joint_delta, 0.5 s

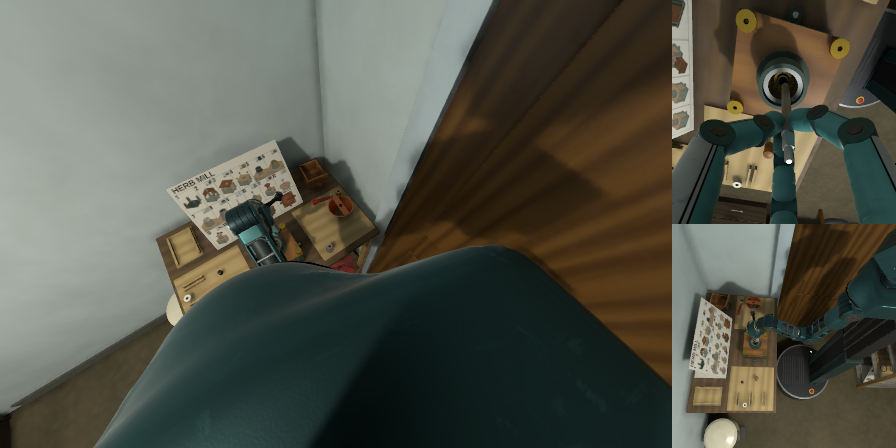R joints -1 8 119 -10 -88 -168, 461 -10 1024, 0 0 -100, -97 24 0, 3, tips 0 -8 152, 11 7 151, -7 4 152. Torso joints 824. Base. Camera 82 -34 1699, 38 -25 -89, -55 -84 0

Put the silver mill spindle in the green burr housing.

R501495492501515503511t501518490i474484479m525491483 B500500500
